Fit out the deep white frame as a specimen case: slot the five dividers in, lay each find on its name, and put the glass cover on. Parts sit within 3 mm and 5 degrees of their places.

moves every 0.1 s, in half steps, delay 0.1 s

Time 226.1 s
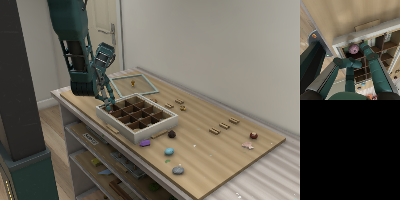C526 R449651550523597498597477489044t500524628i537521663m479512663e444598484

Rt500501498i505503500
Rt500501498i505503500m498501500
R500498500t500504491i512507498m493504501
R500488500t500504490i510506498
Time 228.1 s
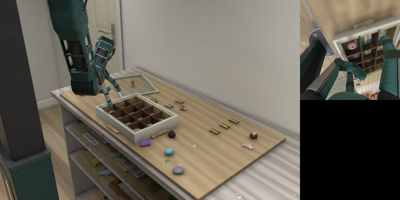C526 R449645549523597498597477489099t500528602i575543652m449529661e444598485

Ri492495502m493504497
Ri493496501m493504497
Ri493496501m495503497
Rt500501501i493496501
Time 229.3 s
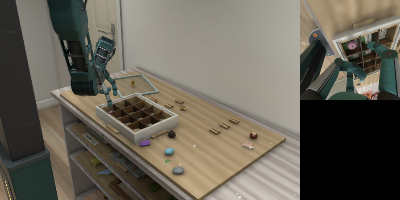C526 R450645549523597497597477488080t500528603i550529654m449529654e444598484

Rm505497498 B471501458
R497496495i498499499m503498499 B464502449
B459502440
B454503433
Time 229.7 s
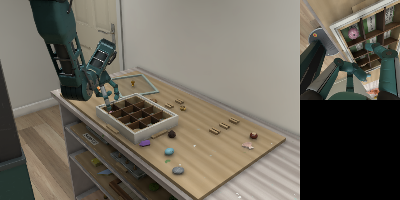C526 R452645537522597494594477475072t500528601i545526652m455526653e439598475

R500500500t500500501 B450503428
Rt500501501 B449504426
Rt500501502 B449504425
B450504428
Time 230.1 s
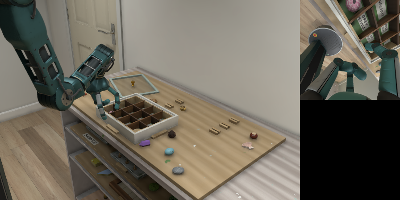C526 R452645517520597490586477454072t500528602i545526652m455526653e425598460

Rt500501502 B453503433
Rt500501502 B457503439
Rt500501502 B463502446
Rt500500502 B469502456
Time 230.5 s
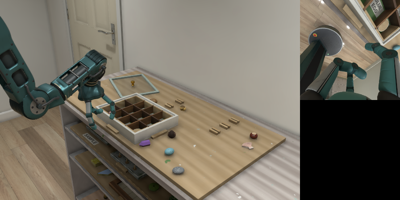C526 R447645499518597486575477438073t500529605i545526652m455526653e410598449

B477501467
R503502501 B485501480
R504502502 B494501491
R502502503 B504501492
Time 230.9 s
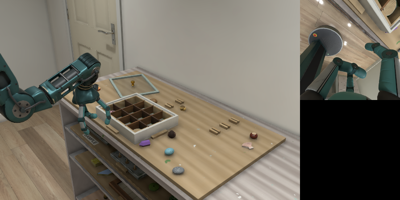C526 R444645493517597484569477432073t500529606i545526652m455526653e401598445

B514500483
R506502498 B524500468
B534499456
B542498445
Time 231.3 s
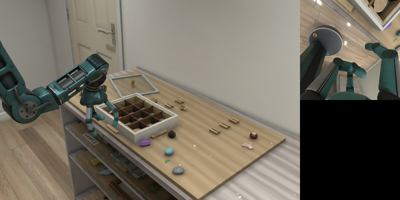C526 R454645488516597483565477428073t500529606i545526652m455526653e407598443

B549497437
B555497431
R503500498 B560496426
B563495422
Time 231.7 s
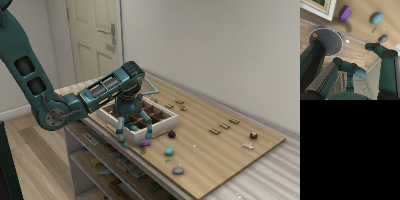C526 R487645468512597480551477417073t500529606i545526652m455526653e429598434

B564495421
B563495424
B561495426
B556495432
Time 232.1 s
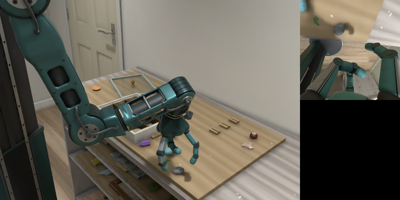C526 R521645435507597478530477407073t500529606i545526652m455526653e456598415

B551496440
B544497450
B536497460
R495498503 B526498470
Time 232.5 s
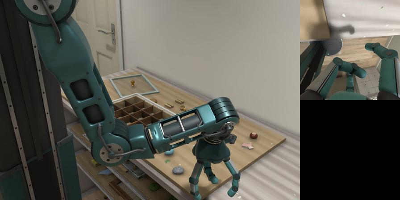C526 R540645404503597478513477403073t500529606i545526652m455526653e475597396

R496498505 B516498483
B507499494
hold
R496498505
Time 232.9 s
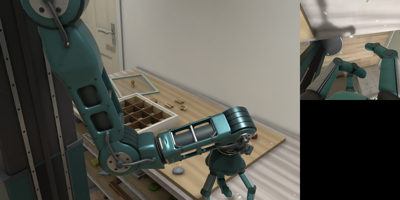C526 R545645396502597478508477403073t500529606i545526652m455526653e480598388

hold
hold
hold
B504500505
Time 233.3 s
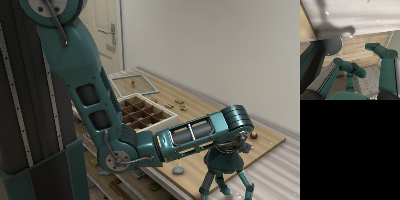C526 R544645396502597477508477403073t500529606i545526652m455526653e480598388

B515500517
B529501535
R506502498 B543502552
B552503563
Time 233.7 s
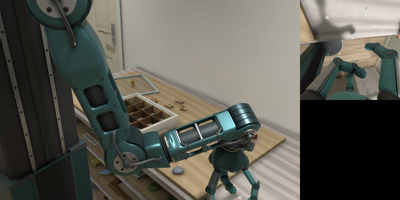C526 R550644398504597477514477404073t500529606i545526652m455526653e485598386

B556504567
B555504566
B549504557
B539503545
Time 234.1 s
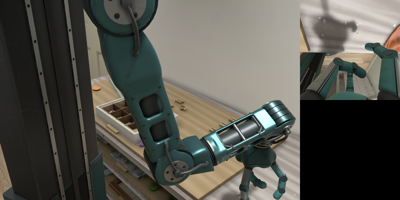C526 R570645403507597479532477408073t500529606i545526652m455526653e506598380

B524502527
B509501510
R493498497
hold
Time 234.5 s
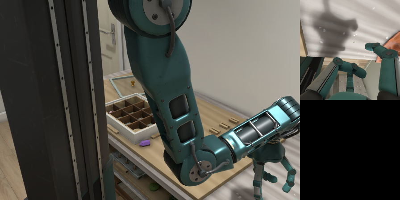C526 R576645407509597479539477411073t500529606i545526652m455526653e517597379

R496498501
hold
hold
hold
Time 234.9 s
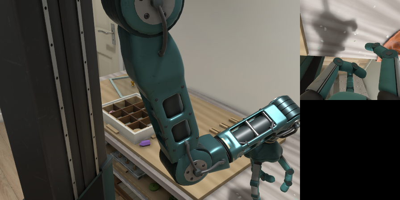C526 R575645407509597479538477411073t500529606i545526652m455526653e516598379

hold
hold
Rt500505509i489494506m511494506 B500500500
Rt500508521i470483509m530483509
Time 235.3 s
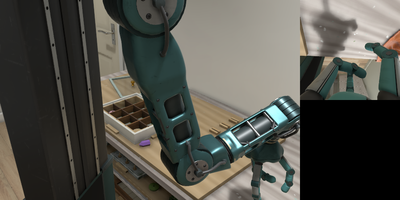C526 R575645407509597479538477411073t500529607i545526653m455526653e516598379

Rt500504527
Rt500502517
Rt500499507i487492498
Rt500501500i496497500
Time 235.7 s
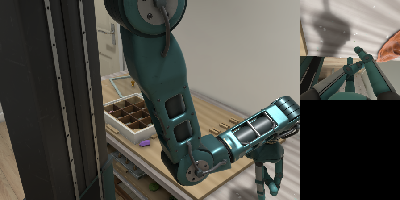C526 R575645407509597479538477411035t500535635i518510662m482510662e516598379

Rt500500501
hold
hold
Rm493504501
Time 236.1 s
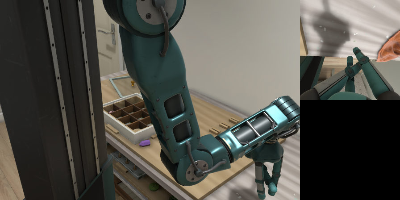C526 R575645407509597479538477411031t500535635i516509662m485509662e516598379

Rm497502500
Rm505497498
Rm515491495
Rm515491494
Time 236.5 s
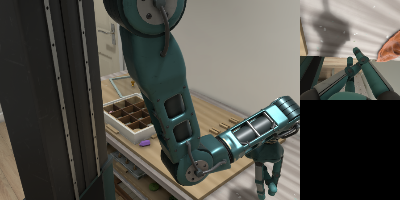C526 R575645407509597479538477411031t500535635i516509662m485509661e516598379

Rm511494495
Rm507496496
Rm506497496
Rm505497496
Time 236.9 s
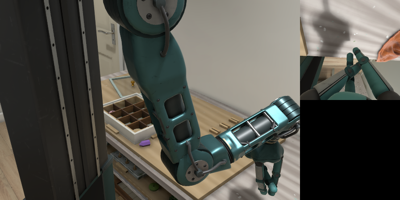C526 R575645407509597479538477411020t500535635i516509662m499501655e516598379

Rm504497496
Rm504498496
Rm504498496
R498500501m504498496
R487500513m504498495
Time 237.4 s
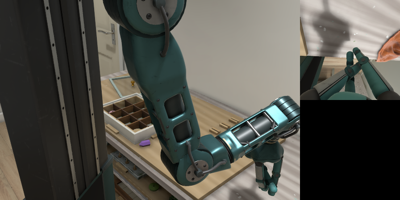C526 R575645407509597479538477411023t500535635i516509662m506497649e516598379

R470500527504498502500m504498495
R448498548505496504500m504498495
R433498565507496503500m503498495
R427498571508496504500m503498495
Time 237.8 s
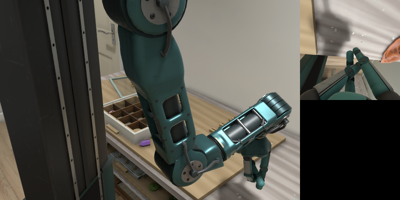C526 R567645415508598482541480411027t500535635i516509662m510494643e513598379

R424500570508494504500m503498495
R426500569508494504500m503498494
R426498569509496506500m503498494
R427498571509496506500m503498494
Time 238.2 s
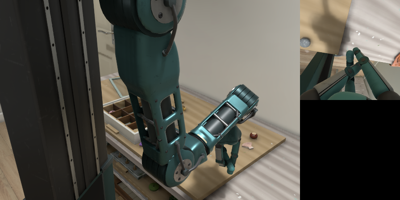C526 R550644430506599487545486412029t500535635i516509662m513493637e507599380

R427500571508496504500m504498493
R427500571508494504500m504498493
R427498571511494505500m504498493
R427498571511496505500m503498493
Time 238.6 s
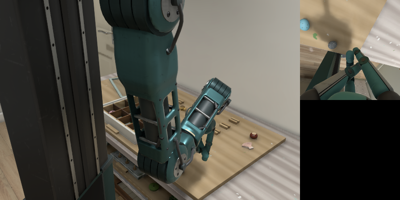C526 R534644446503600493548492413031t500536634i516509662m515491632e504599382

R426498569508496504500m503498493
R426498569508496504500m503498493
R427498571509494506500m504498492
R427498571509494506500m504498492
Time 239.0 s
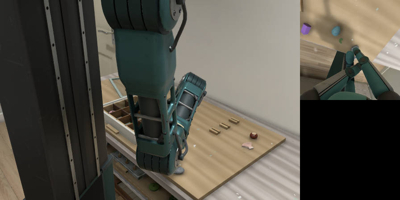C526 R518644462500600498551498414032t500537634i516509662m516491627e503599387

R427498571509496506500m504498492
R429498570509496506500m504498492
R428498568508494504500m504498492
R426500569509494503500m504498491
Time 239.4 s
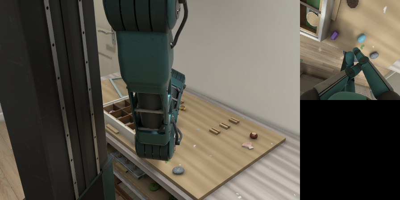C526 R501644478496600504555505416033t500537633i516509662m516491623e501597396

R429504567509496503500
R443522555508496504500m503498491
R461538539m503498491
R482540520m504498491
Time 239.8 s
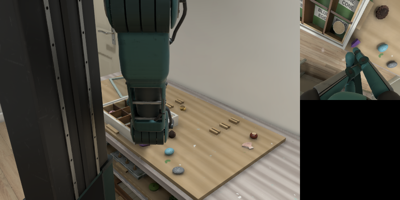C526 R487647492494599509557511419033t500538632i516509662m516491620e498593405

R494530506m504498491
R500516500m504498490
hold
R502500499501500502500m503498490
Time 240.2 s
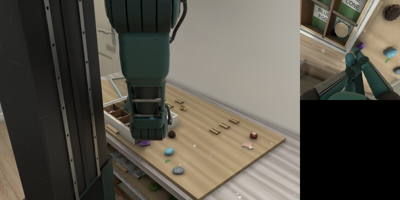C526 R486652493494599509557511419034t500539632i516509662m516491616e497592408

Rm503498490
hold
Rm503498490
Rm503498490
Rm503498490
R499502498m503498490
R500512500m503498490
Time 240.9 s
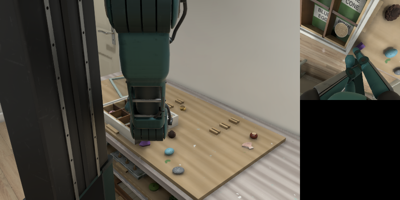C526 R486652493493599510557512419034t500540631i516509662m516491612e497592408

R502520499502500499500m503498489
R502522499
R500520500m503498489
R500514500
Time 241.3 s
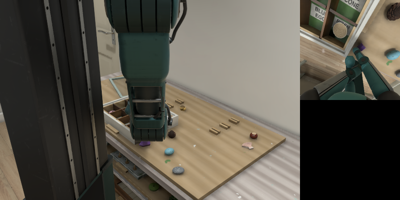C526 R486656493493599510557512419034t500540630i516509662m515491609e497592407

R500510500
R505506497
R509502492
R511500488
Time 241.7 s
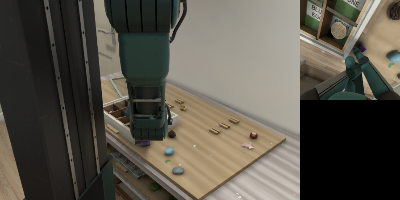C526 R486658493494599511557512419034t500540630i515509662m515491608e497592408

R513500487
R512500489
R510500493
R507500496
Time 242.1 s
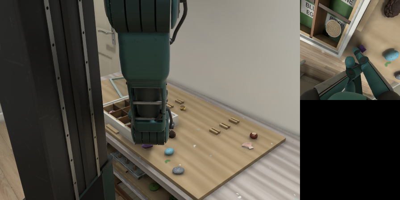C526 R489658491493599511557512419034t500540630i515509662m515491608e498593405

hold
hold
hold
hold
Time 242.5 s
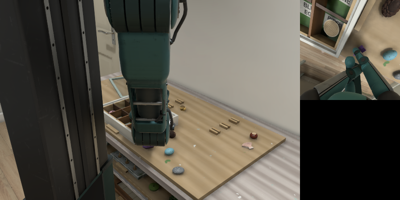C526 R490658490493599511557512419034t500540630i515509662m515491608e498593404

R500488500
R500476500
R499472498
R499474498
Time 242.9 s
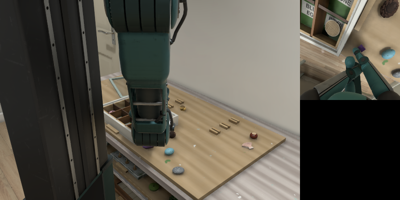C526 R490656490493599511557512419034t500540630i515509662m515491608e498594404

R500484500
hold
hold
hold
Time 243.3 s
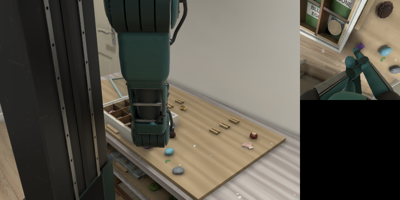C526 R490652490493599511557512419034t500540630i515509662m515491608e498594404

hold
R500480500500496500500
R500460500499492498500
R502458499498482497500
R502468499497470495500
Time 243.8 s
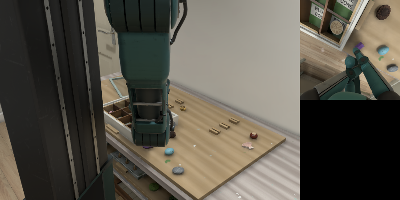C526 R490648490494599510560512421034t500540630i515509662m515491608e498593404

R503480498497466492500
R503492498497466492500
R502498496496464493500
R503498498496464493500
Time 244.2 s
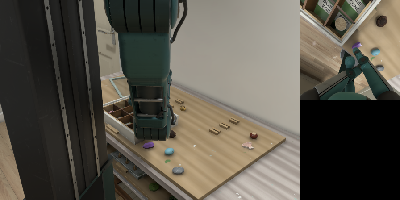C526 R490643489497600507577507437034t500540630i515509662m515491608e499591408

R503500498497466492500
R503500498497466492500
R501500497497464492500
R501500497497464492500
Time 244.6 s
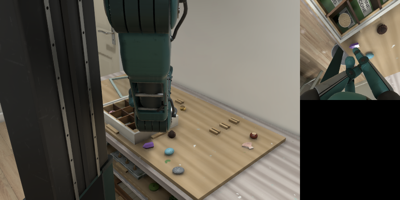C526 R491643489501600504592501460034t500540630i515509662m515491608e500589413

R502500496496466493500
R503498498496466493500
R502500496497466492500
R502502496497466492500
